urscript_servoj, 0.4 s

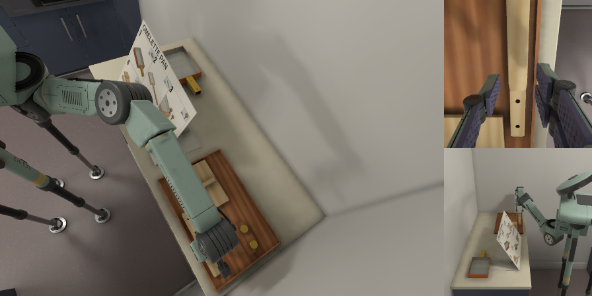R joints 35 122 132 58 40 78 3, 587 -543 79, 0 0 -100, -98 -22 0, 40. Torso joints 603. Base. Camera 505 -551 824, 29 36 -89, 93 -32 17
servoj([0.6081, 2.1285, 2.3082, 1.0144, 0.6937, 1.3634, 0.0446])
rq_move(170)
set_torso([0.603])
set_base([0.000, 0.000, 0.0000])

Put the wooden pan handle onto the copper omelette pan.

servoj([0.5455, 2.0510, 2.1993, 1.0868, 0.8302, 1.3207, -0.0262])
set_base([0.000, 0.000, 0.0001])
